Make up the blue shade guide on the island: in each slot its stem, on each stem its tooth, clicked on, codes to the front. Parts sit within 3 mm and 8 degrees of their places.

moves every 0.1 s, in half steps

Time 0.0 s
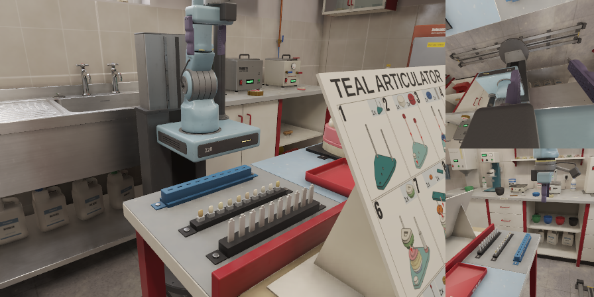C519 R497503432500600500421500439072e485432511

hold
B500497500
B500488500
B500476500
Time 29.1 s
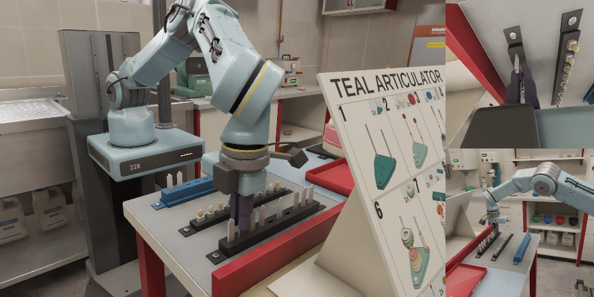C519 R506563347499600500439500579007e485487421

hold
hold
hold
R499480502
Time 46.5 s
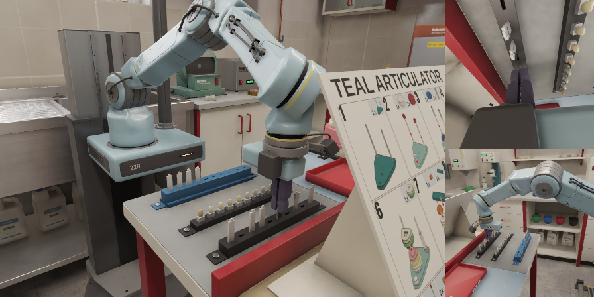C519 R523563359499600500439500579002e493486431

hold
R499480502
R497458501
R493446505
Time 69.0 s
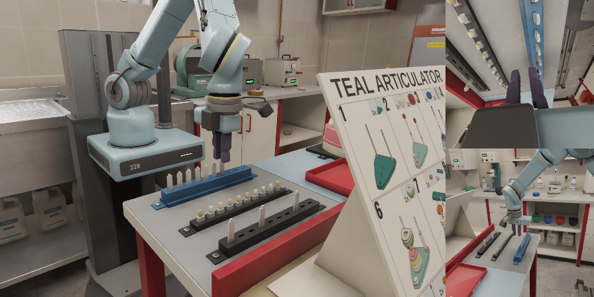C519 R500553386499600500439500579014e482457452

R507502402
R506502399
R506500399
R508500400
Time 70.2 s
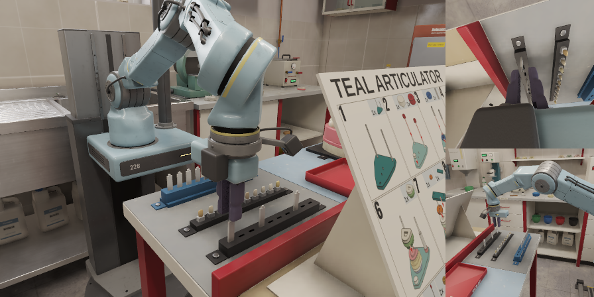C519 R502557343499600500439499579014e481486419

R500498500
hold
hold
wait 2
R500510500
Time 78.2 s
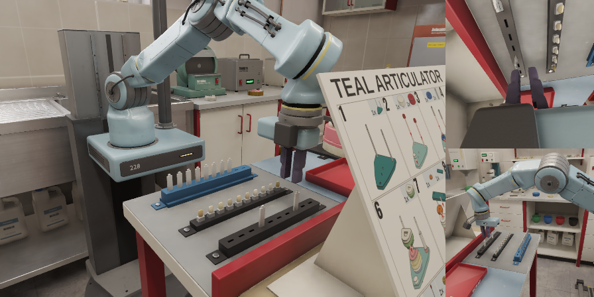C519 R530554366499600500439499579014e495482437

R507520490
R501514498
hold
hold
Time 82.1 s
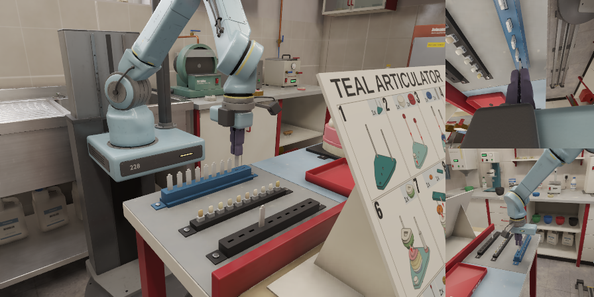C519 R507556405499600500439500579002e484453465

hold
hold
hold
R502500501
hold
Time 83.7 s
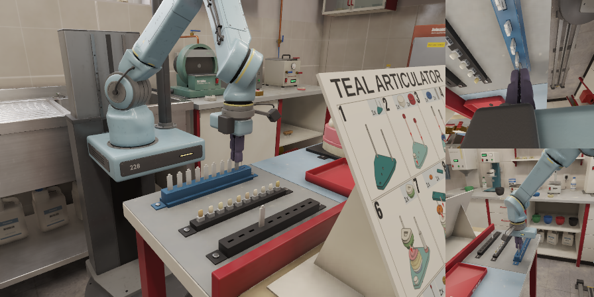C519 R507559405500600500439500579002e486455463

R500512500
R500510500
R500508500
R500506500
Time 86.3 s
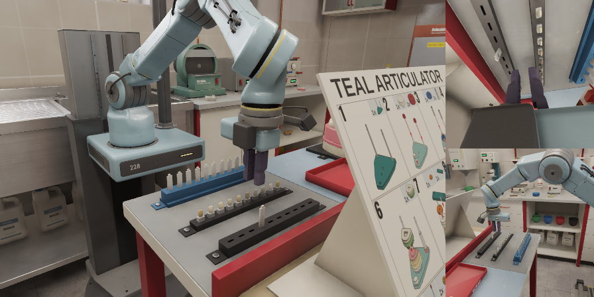C519 R513553363499600500439499579014e488476434

R509508441
R505516464
R504522484
R502514496
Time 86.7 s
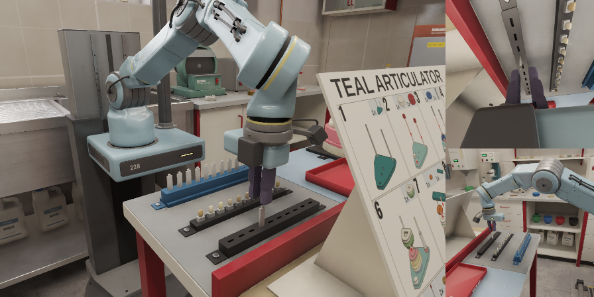C519 R514556353499600500439499579014e488484426

hold
hold
hold
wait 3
R500510500
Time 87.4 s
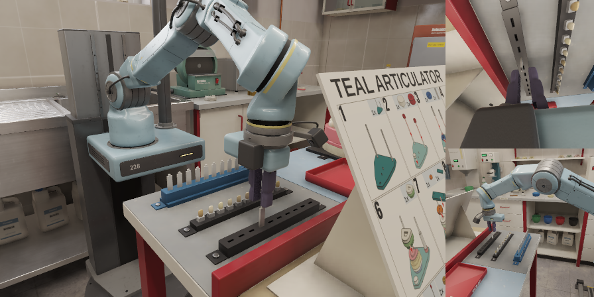C519 R515557352499600500439500579014e488484426

R499520502
R499526502
R499524502
R499518502
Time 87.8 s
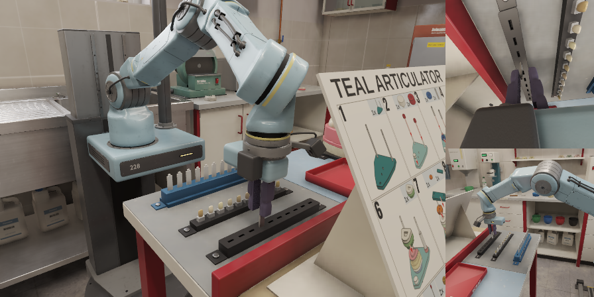C519 R515562353499600500439500579014e488486426

R498512504
hold
hold
R500502500500500500486
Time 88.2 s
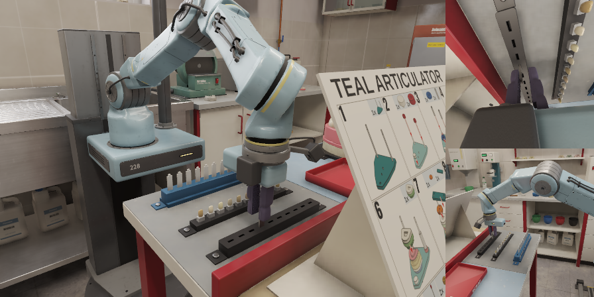C519 R514563353499600500439500579014e489486426

hold
hold
hold
hold
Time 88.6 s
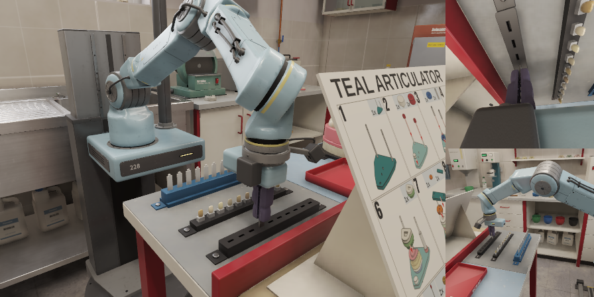C519 R514563353499600500439500579002e489486426

hold
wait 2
R499480502
R499458502
R498448508
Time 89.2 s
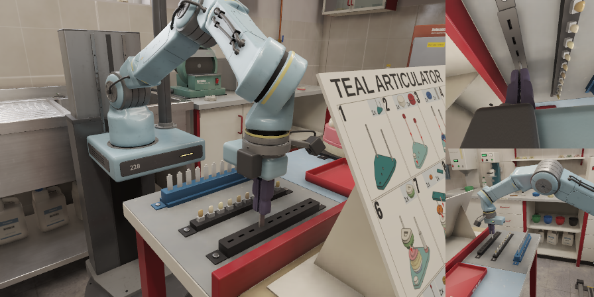C519 R514559353499600500439500579002e488484427

R498450517
R499462536
R497478557
R497492578e511448565
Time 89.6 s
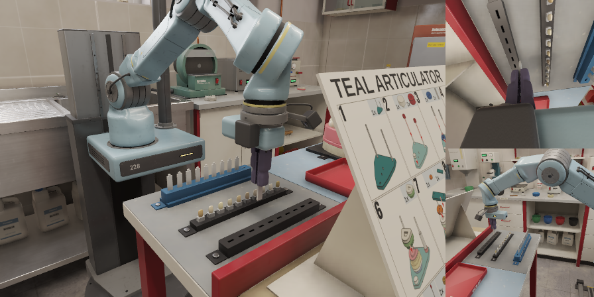C519 R514551359500600500439500579002e487475434

R495498595
R495500604
R492500604
R493500603
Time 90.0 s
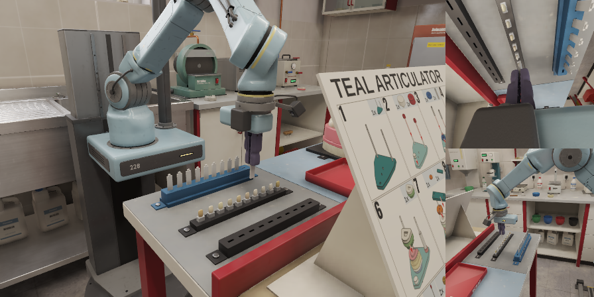C519 R513551382500600499439500579002e488462451

R494498601
R494498596
R494502583
R496510563
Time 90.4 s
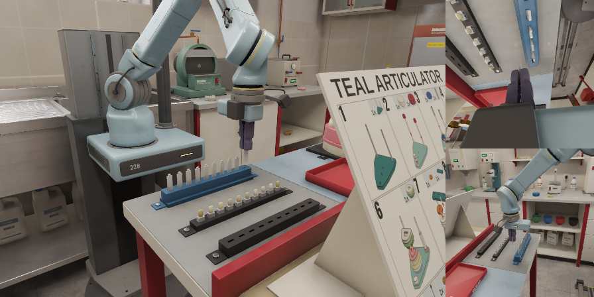C519 R511551403500600499439500579002e485453465

R498518542
R499526522
R501524507
R500516500
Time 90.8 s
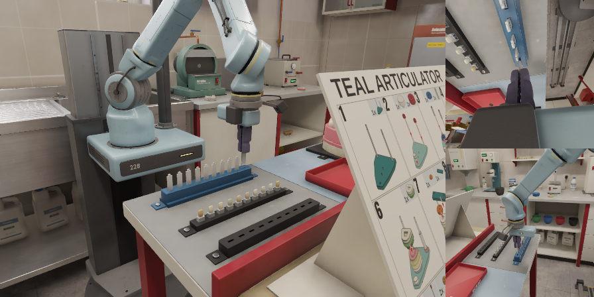C519 R511556409499600500439500579002e486453467

hold
hold
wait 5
R498502499
R498506499
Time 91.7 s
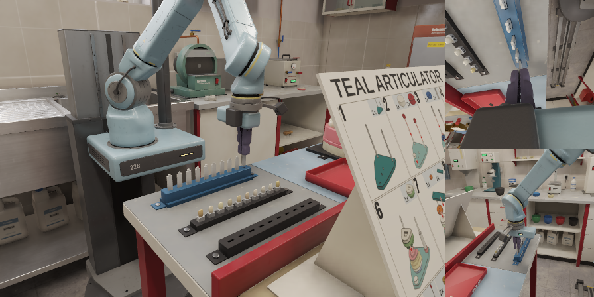C519 R511556409499600500439500579002e486454467

R500508500
R500510500
R500510500
R500512500
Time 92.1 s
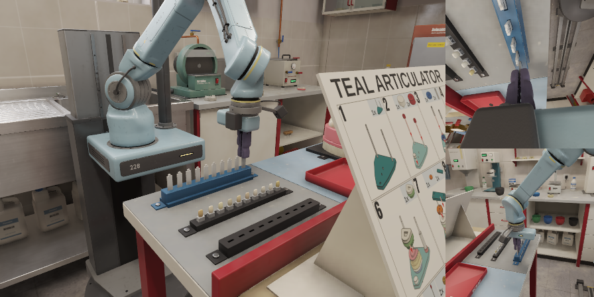C519 R511558409500600500439500579002e487455466

R500512500
R500512500
R499510502
R499510502
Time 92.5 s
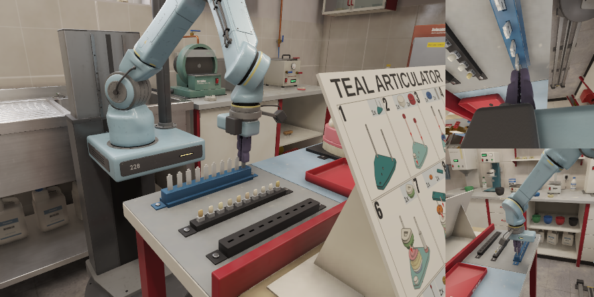C519 R511561409500600500439500579002e488456465

R500510500
R500508500
hold
hold
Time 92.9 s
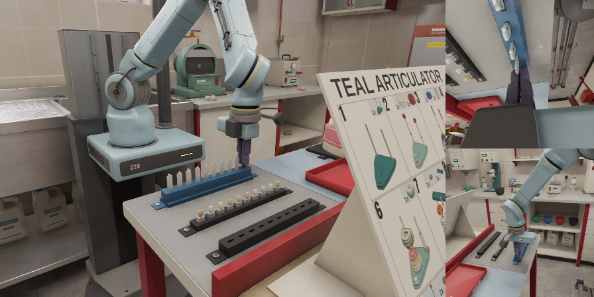C519 R511562409500600500439500579002e488456465

R500502500500500500510
R500502500500500500508
hold
hold
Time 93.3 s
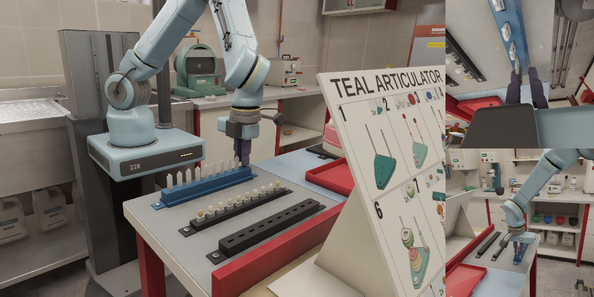C519 R511562409500600500439500579014e488456465

hold
hold
R501482498500500500503
R502466496
R500456491
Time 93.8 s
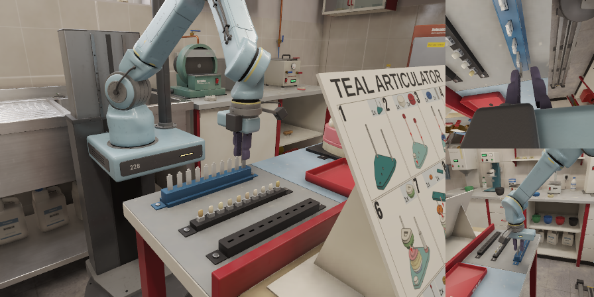C519 R511558408500600500439500579017e487455466

R501460478
R501474451
R500492423
R500500405
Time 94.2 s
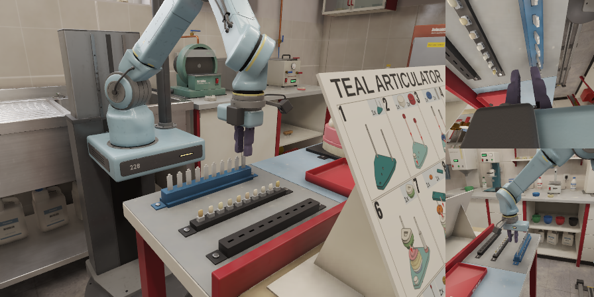C519 R511553395499600500439500579017e486456461

R501502401
R499506411500500500500
R499512425
R500526448
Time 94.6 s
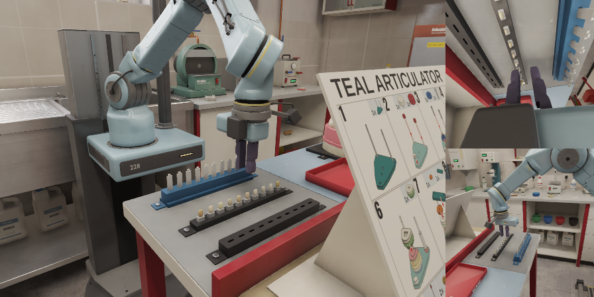C519 R511555377499600500439499579017e488465447

R500538466
R500538482
R499530493
R501516498
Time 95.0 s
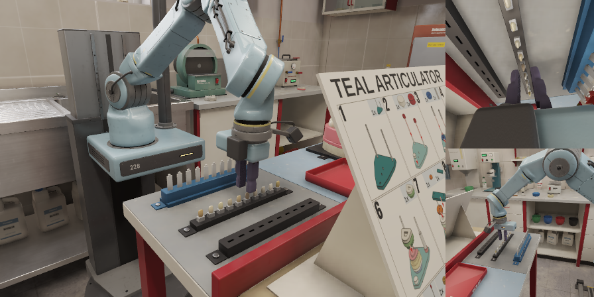C519 R511562374499600500439500579017e490470442

hold
hold
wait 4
R500510500
R499520502
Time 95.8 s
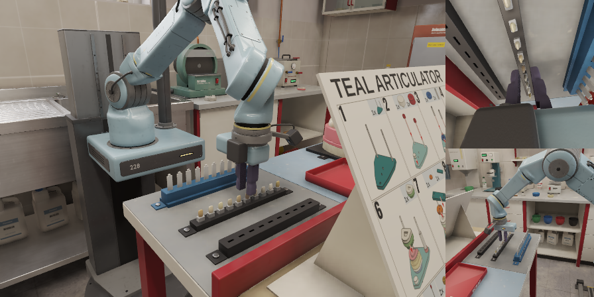C519 R511563374499600500439500579017e490471442

R499524502
R499522502
R499518502
R498512504
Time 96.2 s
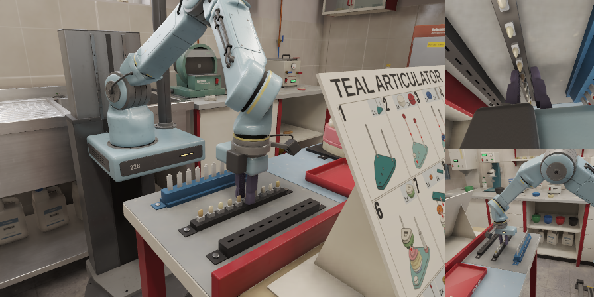C519 R511568374499600500439500579017e491473441

R499506502
hold
R500502500500500500483
hold
hold
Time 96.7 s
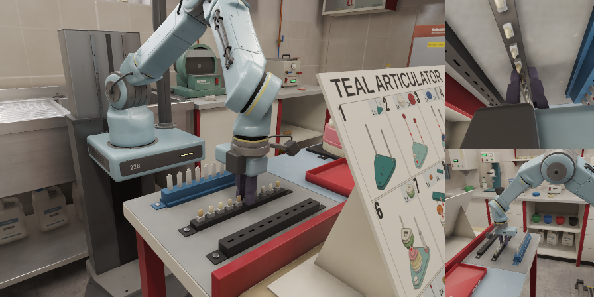C519 R511568375499600500439500579010e491473441

hold
hold
hold
hold
hold
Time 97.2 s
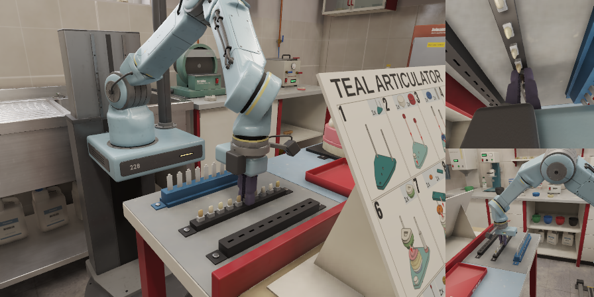C519 R511568375499600500439500579007e491473441

R500482500
R498460499
R496442500
R490438502
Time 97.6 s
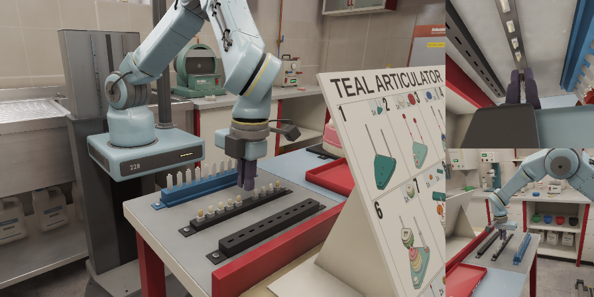C519 R510559375499600500439500579007e489469442

R480444503
R466458505
R452472504
R440484507
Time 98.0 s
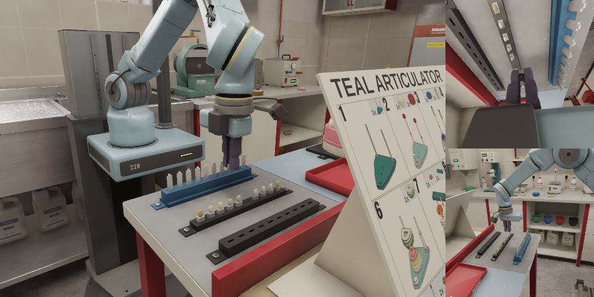C519 R503551376499600500439500579007e484462445

R423492509
R409498510
R406500511
R415500511
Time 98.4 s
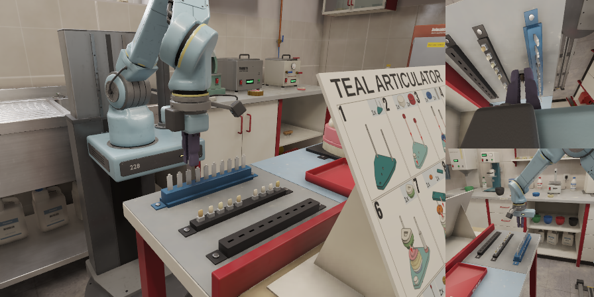C519 R483550378500600500439500579007e475455446

R434508508e478486499
R454516505
R476522503
R490522502
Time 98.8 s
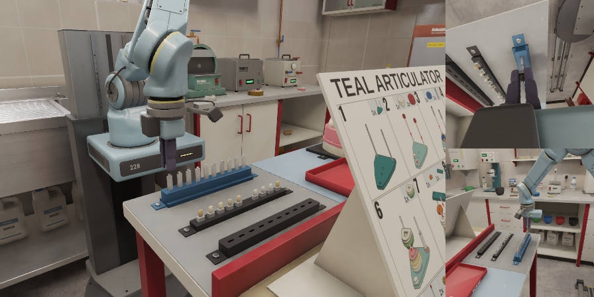C519 R474554379499600500439500579007e471453445

R497516501
R500506500
hold
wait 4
R500502500
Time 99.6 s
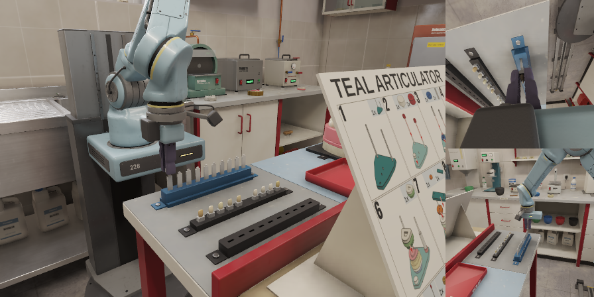C519 R474555379499600500439500579007e472454444

R500504500
R500506500
R500508500
R499510502
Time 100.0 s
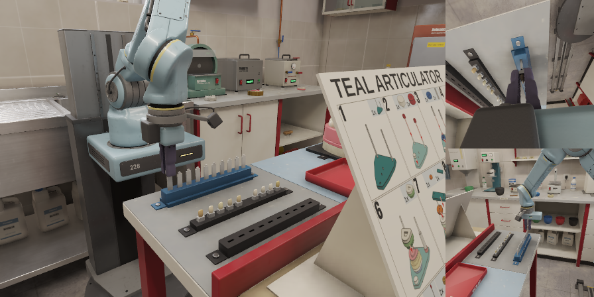C519 R474557379499600500439500579007e472455443

R500512500
R500512500
R500514500
R500516500
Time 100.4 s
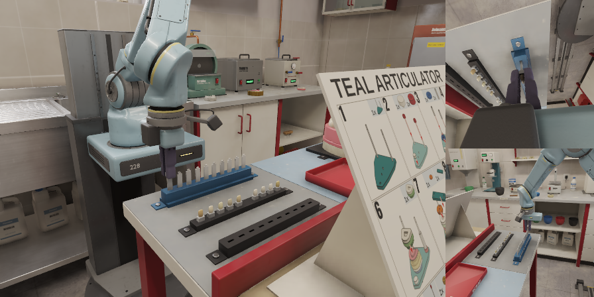C519 R474558379499600500439500579007e472455443

R499514502
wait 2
R500508500
R500504500
R499502502
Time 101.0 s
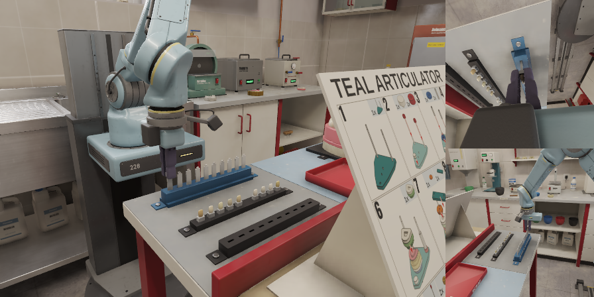C519 R474558379499600500439500579007e472455443

hold
hold
R500502500502500501510
hold
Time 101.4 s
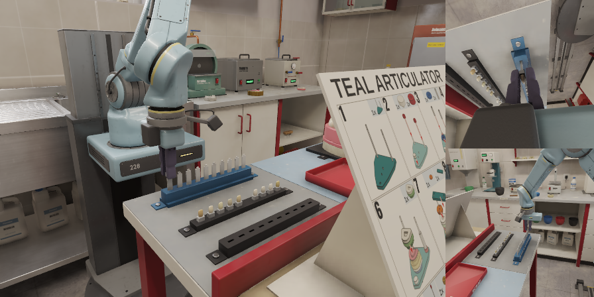C519 R474558379499600500439500579010e472455443

R499502502500500500500
hold
hold
hold
R501486498
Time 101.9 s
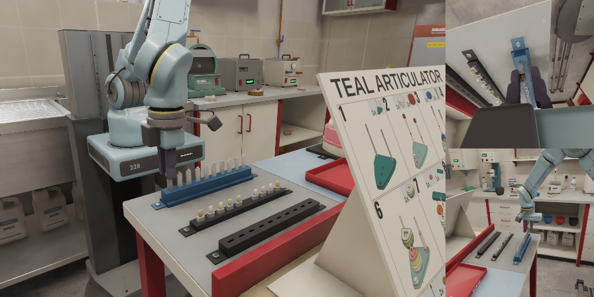C519 R474558379499600500439500579017e472455443

R504472497
R506460497
R514462494
R534474486
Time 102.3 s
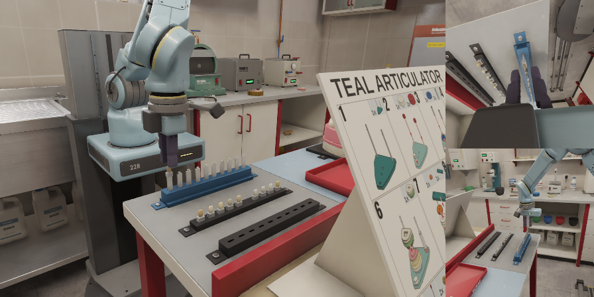C519 R476550379499600500439500579017e471453446

R557490478
R572498470
R578500469
R571506472
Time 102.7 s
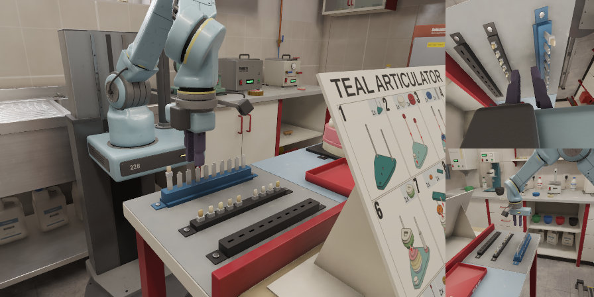C519 R490549373499600500439499579017e478458443

R562512476
R546520481
R537532486
R525544491
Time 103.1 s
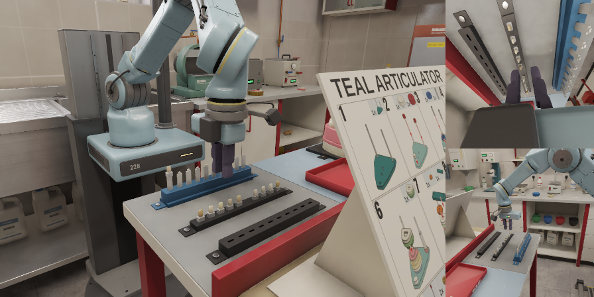C519 R501553368499600500439499579017e484466440

R514548494
R506540497
R501528498
R500514500
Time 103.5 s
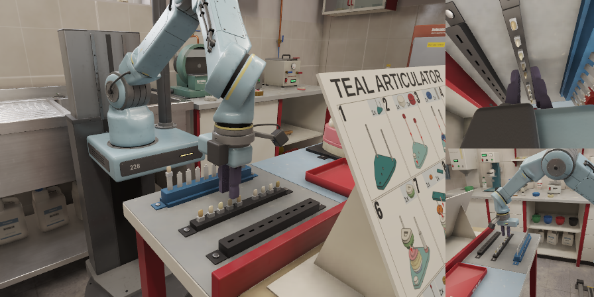C519 R503562368499600500439500579017e486471437

hold
hold
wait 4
R498510499
R497518501
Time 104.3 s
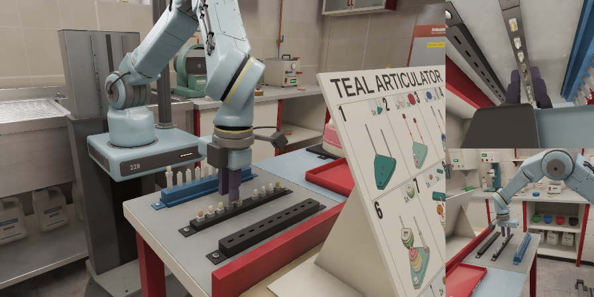C519 R503563368499600500439500579017e486471436

R499524502
R499524502
R499520502
R496512503
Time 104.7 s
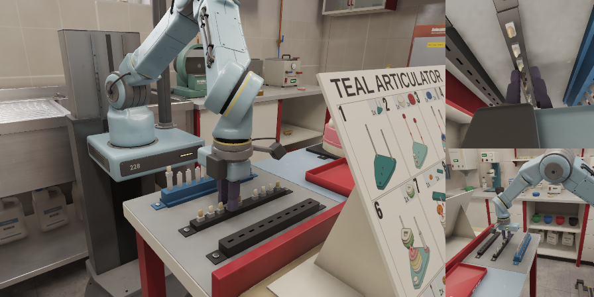C519 R503568368499600500439500579017e487473435

hold
hold
hold
R500502500500500500483
hold
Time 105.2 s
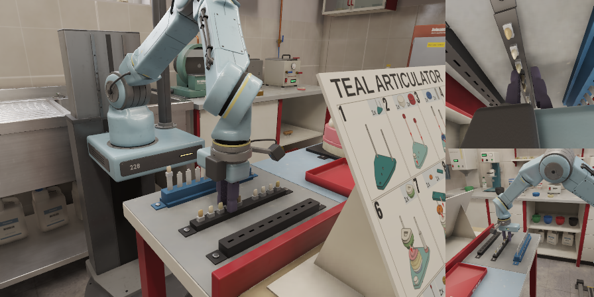C519 R502568368500600500439500579017e487473435

hold
hold
hold
hold
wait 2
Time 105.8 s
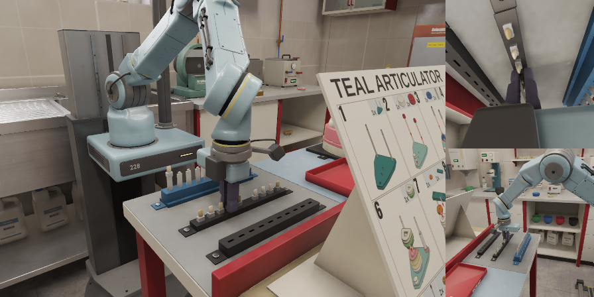C519 R502568368500600500439500579007e487473435

R500484500
R500462500
R499444502
R494440503
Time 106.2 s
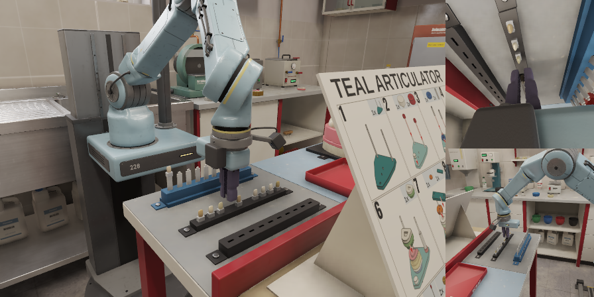C519 R502561368500600500439500579007e486470437

R486444509
R477454513
R467464519
R457474525
